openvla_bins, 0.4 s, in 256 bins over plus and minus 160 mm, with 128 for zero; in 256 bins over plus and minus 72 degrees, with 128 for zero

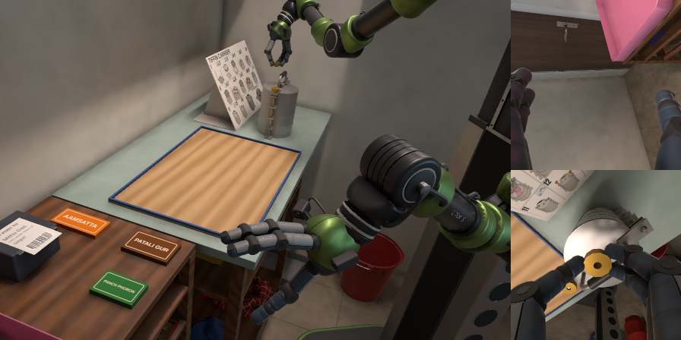R 81 -416 1543, -12 86 49, 81 -20 55, 20, tips 0 -19 145, 12 18 146, -12 19 146. L -7 140 504, -90 38 -20, 20 78 59, 126, tips 0 75 145, 12 -74 147, -12 -74 147. Base. Camera 663, 12 -86 -49

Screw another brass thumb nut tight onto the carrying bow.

147 123 146 128 125 126 12 128 128 128 128 128 128 128 128 128 128 128 128 128 128 128 255 128 128 128 128 128 128 128 128 128 128 128 128
